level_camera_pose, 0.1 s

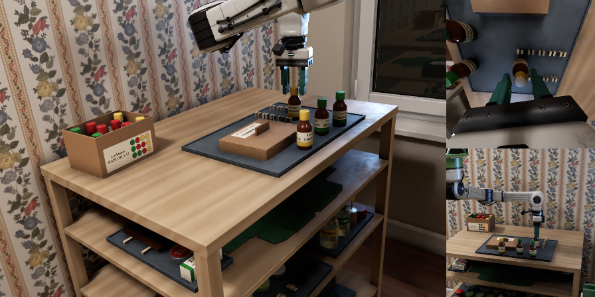R 186 315 1176, 0 100 0, -89 0 45, 42. Base. Camera 412, -3 38 92, 100 8 0
R546579544500600500411500545042 B500500500

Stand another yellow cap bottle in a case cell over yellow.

R546579544501600500411501545002
